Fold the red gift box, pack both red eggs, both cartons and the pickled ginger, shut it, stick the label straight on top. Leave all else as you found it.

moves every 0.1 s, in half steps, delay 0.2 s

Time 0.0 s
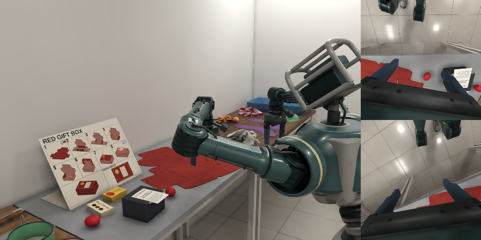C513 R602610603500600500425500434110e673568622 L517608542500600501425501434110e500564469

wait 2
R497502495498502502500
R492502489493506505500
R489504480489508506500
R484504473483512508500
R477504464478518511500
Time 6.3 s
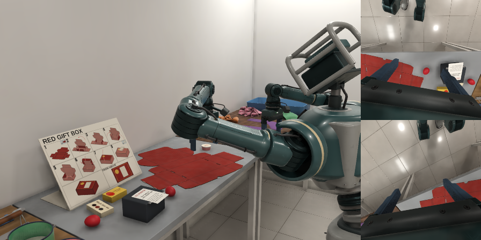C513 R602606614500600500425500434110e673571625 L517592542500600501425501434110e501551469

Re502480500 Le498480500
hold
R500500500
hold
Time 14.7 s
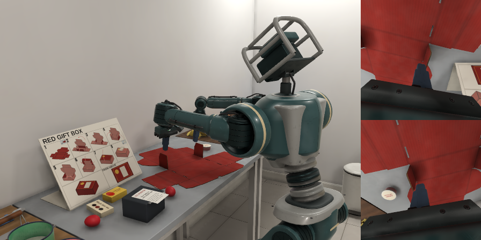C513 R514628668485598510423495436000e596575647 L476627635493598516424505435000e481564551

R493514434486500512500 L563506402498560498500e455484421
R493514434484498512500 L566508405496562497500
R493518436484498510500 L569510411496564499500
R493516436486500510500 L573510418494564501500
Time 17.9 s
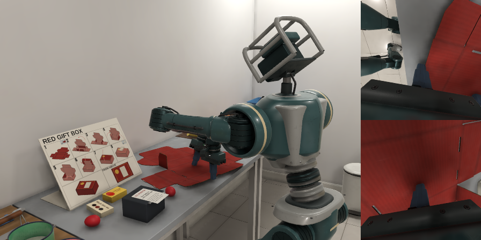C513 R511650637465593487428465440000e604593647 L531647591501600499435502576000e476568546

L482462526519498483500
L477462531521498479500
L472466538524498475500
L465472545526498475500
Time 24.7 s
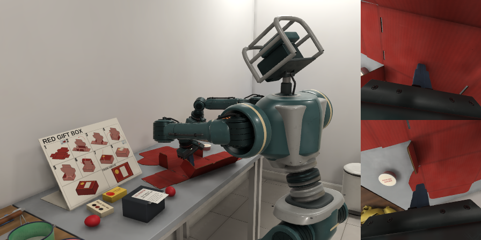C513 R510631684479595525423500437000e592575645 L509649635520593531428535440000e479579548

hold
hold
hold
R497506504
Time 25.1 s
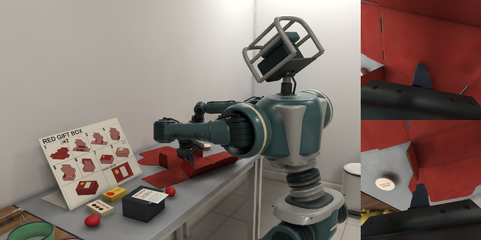C513 R511635684479594526423500437000e592579645 L509649635520593530428535440000e479580548

R497508506
R497510506
hold
hold
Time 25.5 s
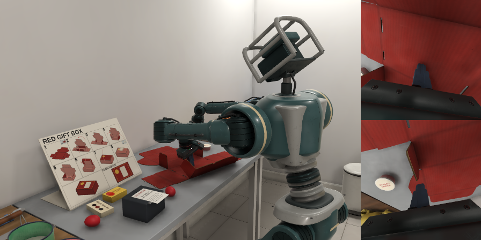C513 R511636684479594526423500437000e592579645 L509649635520593530428535440000e479580548

R497506504
R500520502 L500536500
R502534500
R506526499
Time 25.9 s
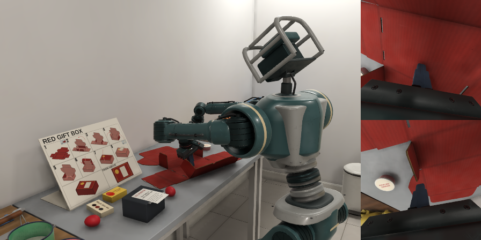C513 R511636684479594526423500437000e592579644 L509649635520593530428535440000e479580548

R509508493 L500534500
R512492488
R514480484
R520474477
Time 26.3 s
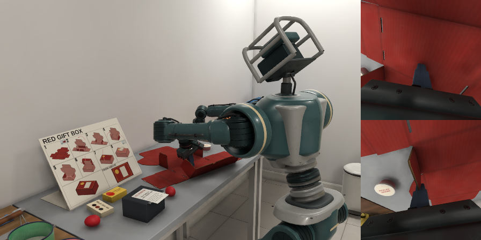C513 R512639682479594526423500437000e594581645 L509649635520593530428535440000e479580548

R525472469
R529476464e542482518
R534486460e542484516
R535496457e536490513
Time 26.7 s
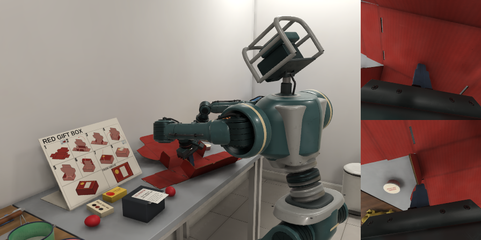C513 R517632677478594527423500437000e601578649 L509649635520593530428535440000e479580548

R537504455
R534514458
R531520464
R527524470
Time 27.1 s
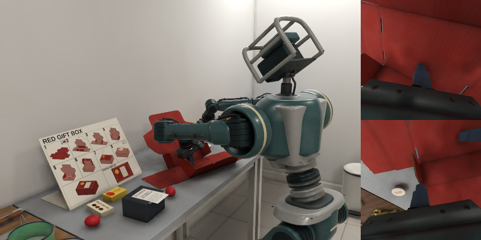C513 R524629668478594527423500437000e610576652 L509649635520593530428535440000e479580548

R522528475
R514534484
R507536493 L500530498
R502534500 L499500496497500504500
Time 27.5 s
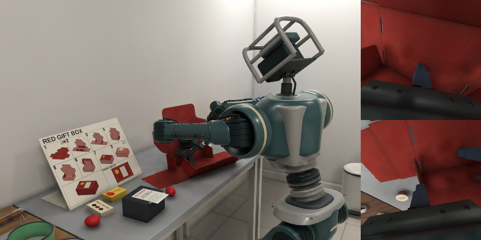C513 R530631661478594526423500437000e615577654 L509649635520593531428535440000e479580548

L497464490495498507500
L493430479494498513500e489440492
L486410470493498519500
L480414459492498525500
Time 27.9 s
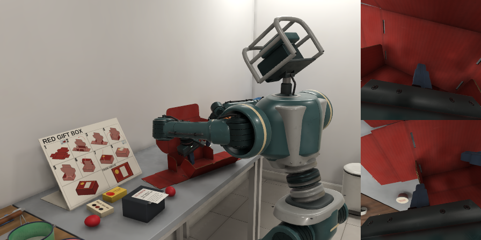C513 R531632660479594525423500436000e616577654 L509643633516594529427531439000e478577548

L477424448494498527500
L471448435500498528500
L463474424504496531500e478454442
L459490421508498531500e477462434
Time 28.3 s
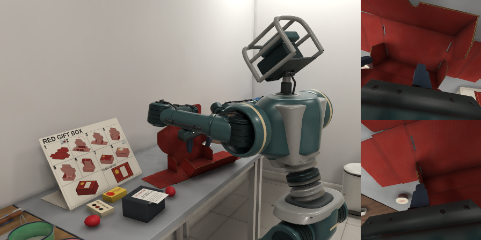C513 R530632660479594525423500436000e616577654 L505626625499597525424516437000e475562543

L462496426510498528500
L476500454506498517500
hold
hold
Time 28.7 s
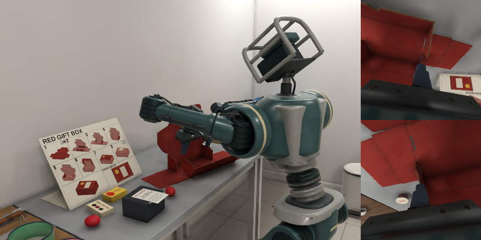C513 R530632660479594525423500436000e616577654 L497622606475592532424501435000e470554529

hold
hold
hold
L497504504
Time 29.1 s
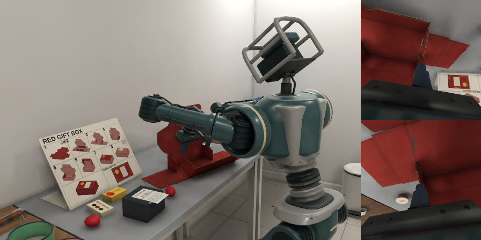C513 R530632660479594525423500436000e616577654 L496622606474591531424500435000e470554528

L497506504
hold
hold
hold
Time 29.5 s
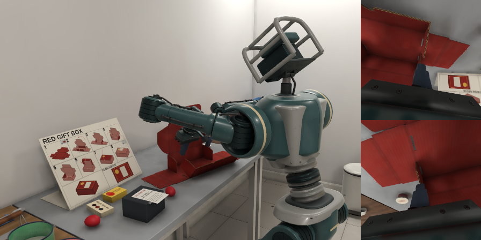C513 R530632660479594525423500436000e616577654 L496623606474591531424500435000e470554528

L497510508500498500540
L496520512
L497540510
L497556506
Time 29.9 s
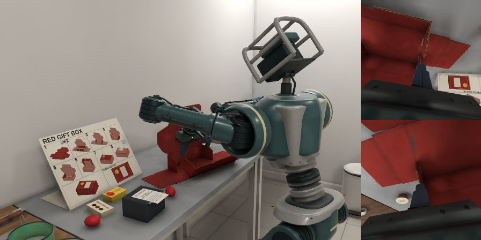C513 R530632660479594525423500436000e616577654 L496624606474591531424500435004e470554528

L500566502
L500568500e502530514
L500560502
L498548502
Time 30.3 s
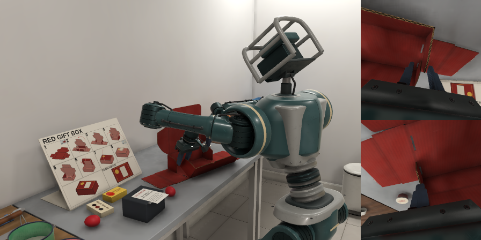C513 R530632660479594525423500436000e616577654 L496636607473591531424500434040e470561531

L495538503
L493526509
L488514514
L483514518
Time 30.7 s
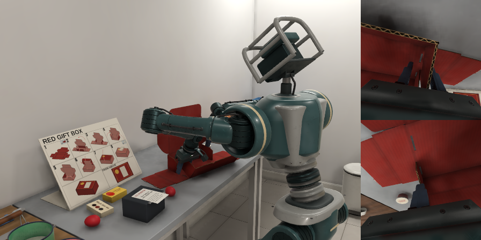C513 R530632660479594525423500436000e616577654 L495645608473591531425500434040e470566533

L481518521
L481520521
L481524519
L481528519
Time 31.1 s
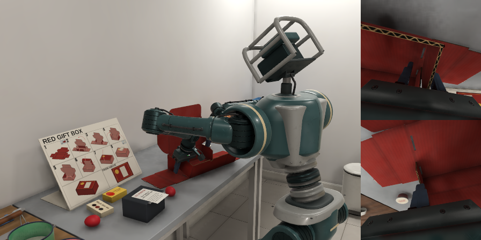C513 R530632660479594525423500436000e616577654 L492646612474592531425500434040e471567535

L483532520e508514517
L486536516e508512515
L493532507
L493532503
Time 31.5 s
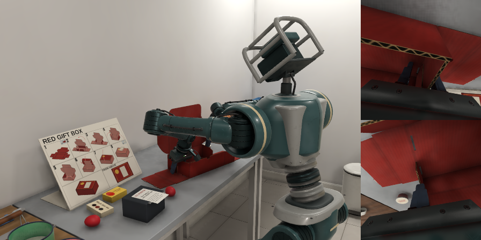C513 R530632660479594525423500436000e616577654 L488648616475592530425501434039e472569537

L493534503
hold
hold
R499520504 L493530503501500504461
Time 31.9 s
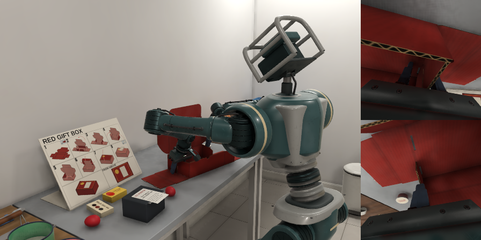C513 R530632660478594526423500437000e616577654 L488649617475592530424501434039e472568538

L493526503
R499518506
L490526499
R499516506
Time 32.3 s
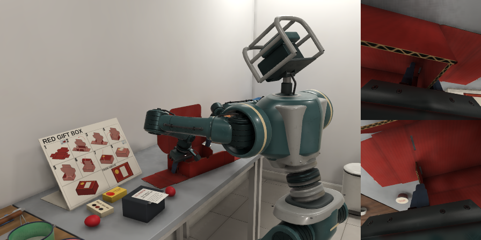C513 R530632660478594526423499436000e616577654 L488648617475592531424501435026e472568538

hold
R497514504
hold
R497512504
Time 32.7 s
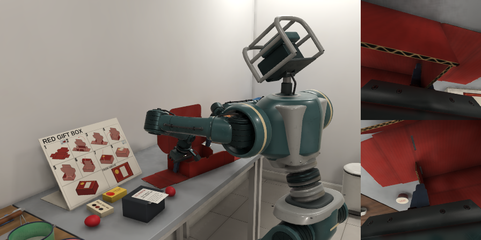C513 R531632660479594525423500437000e616577654 L488648618474591531425501434003e472569538

R502506502498500498500
R519486493488498498500
R543464482478496497500
R561466468478496499500
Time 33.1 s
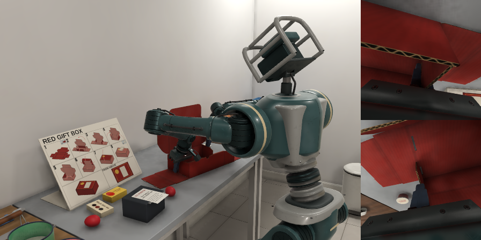C513 R531632660480595524423499436000e616577654 L488648618474591531425501434003e472569538

R571486454484498500500e576494505
R576498448486500502500e577494501
R575500444486500502500
R572506438488500500500
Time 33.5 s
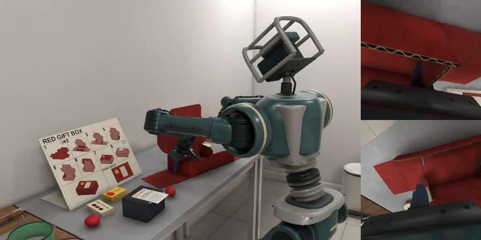C513 R546626651479597510424490436000e629575655 L488648618474591531425501434003e472568538

R562516436490498501500
R545542452492498499500
R530564474494500499500
R513578496496500499500
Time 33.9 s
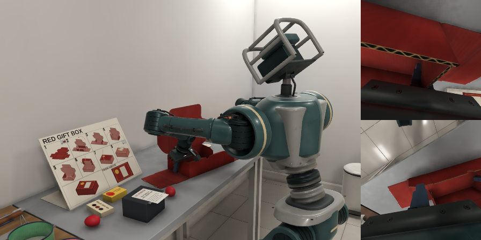C513 R560627639477597503425484436000e645576654 L488648618474591531425501434003e472569538

R503578510
R499550510
R497518504
hold
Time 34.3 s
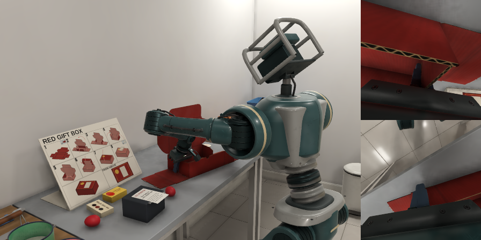C513 R564644637478598500425483436000e649582652 L488648618474591531425501434003e472569538

hold
hold
hold
R498500502
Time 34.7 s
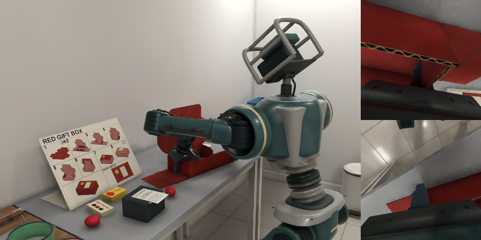C513 R564645637478597500425483436000e649583652 L488648618474591531425501434003e472569538

hold
R498500500
hold
hold
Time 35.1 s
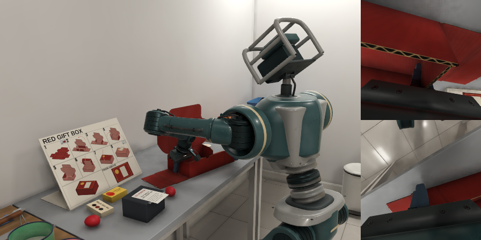C513 R564644637478597500425483436000e649583652 L488648618474591531425501434003e472569538

hold
R487510534498500500500
R472516567496500501500
R454512568493500507500
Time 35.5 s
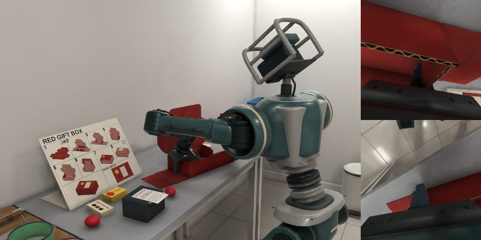C513 R564644638478597500425483436000e649583652 L488648618474591531425501434003e472569538

R436504551490500511500
R417502528490500513500
R405502500490500513500
R413502471490500513500e437510503
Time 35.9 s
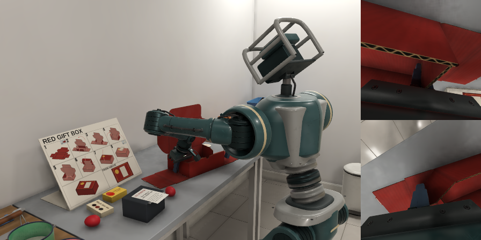C513 R552646651472596494426475438000e643585653 L488648617474591531425501434003e472569538

R433502450492500511500
R459500437
R478502428
R497502439
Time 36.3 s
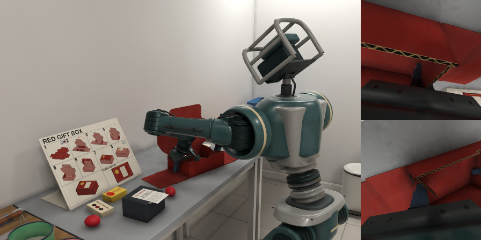C513 R536646643465593488429465439000e630588654 L488648617473591531425501434003e472569538

R507502452
R508504473
R505502495
R499490538
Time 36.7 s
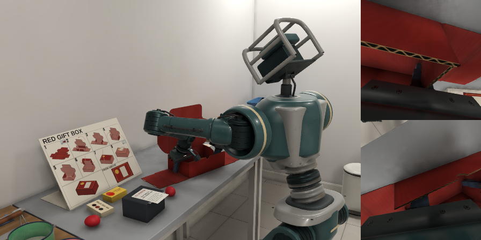C513 R535646631464593488429465439000e628589653 L488648618474591532424501435003e472569538

R496470580500500500500
R506442582500500498500
R521422562503500494500
R536430560508500485500e511448508
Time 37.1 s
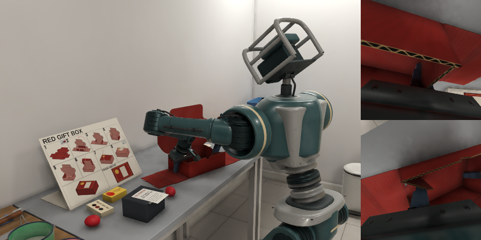C513 R536641641464593488429465440000e629588654 L488648618474591532424501435003e472569537

R549452568514498476500
R558480573514498470500
R566500576513500467500
R570514577510500473500
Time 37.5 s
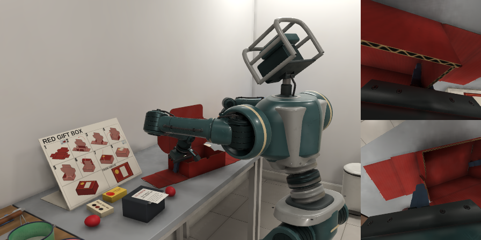C513 R543628653474596493426476437000e632578655 L488648618474591532424501435003e472569537

R571524579505498480500
R572534577500498484500
R567542570500498488500e525506498
R551558556501496492500e521508497
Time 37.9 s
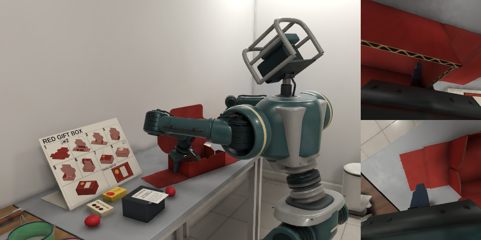C513 R561630672494600500424496435000e635576655 L488648618474591532424501435003e472569537

R533572537501494496500
R516574518500494498500
R503566508500496498500
R498550502
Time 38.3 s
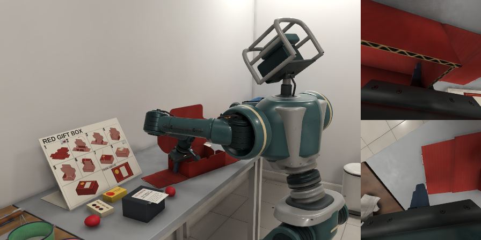C513 R571641681499600500426500433000e640578655 L488648618474591532424501435003e472569537

R496532499
R498516502500500500500
hold
hold
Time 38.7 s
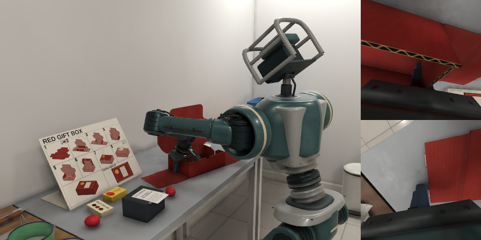C513 R571651682500600500427500432000e639583654 L488648618474591532424501435003e472569537

R500508486500504500500
R502504472500506500500
R498502471498504500500
R492502483
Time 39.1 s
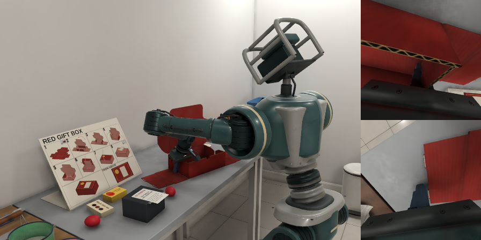C513 R571651682500600501426500433000e639583654 L488648618474591532424501435003e472569537

R491502493
R491500495500500500500
R491492495500498500500
R491484495500496502500
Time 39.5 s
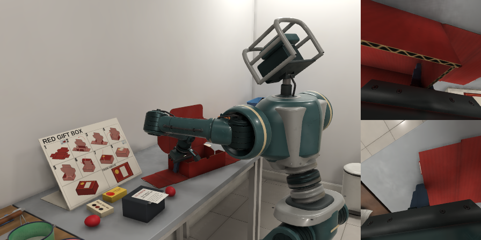C513 R571651678500600500425500434000e640583654 L488648618474591532424501435003e472569537

R489480494506496515500
R489480494512500530500
R487480492510506542500
R485478490502512545500
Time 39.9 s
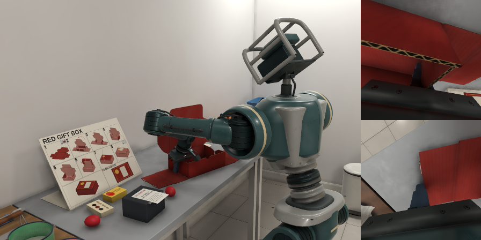C513 R571649678497600503425500433000e643582654 L488648618474591532424501435003e472569537

R482476487487512545500
R480472485474508543500e547494483
R475468480466500538500
R469466477465494531500
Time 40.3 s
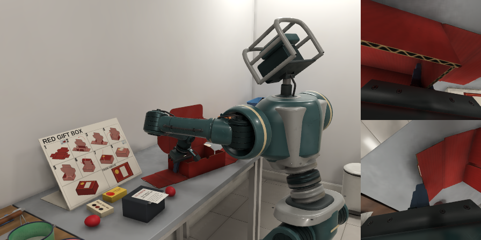C513 R569643676463593505424473441000e658582650 L488648618474591532424501435003e472569537

R462480472472494524500
R458494472482496516500
R460510472493498503500
R465524477507500491500
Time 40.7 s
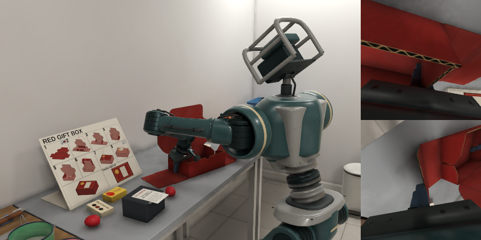C513 R564637672446583486433448447000e660582648 L488648618474591532424501435003e472569537

R474542482517500478500
R480550487520500475500
R481530489507500491500
R480500487490500511500
